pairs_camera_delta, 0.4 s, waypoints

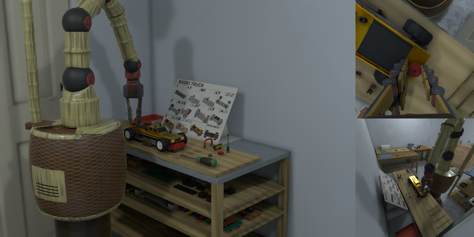R -213 10 2386, 2 97 25, -98 -3 18, 24. Camera 697, -1 -97 -25

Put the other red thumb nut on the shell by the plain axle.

position x=+0 y=+0 z=-2 rotation rx=-0.2 ry=+0.2 rz=+0.1 grip=+15
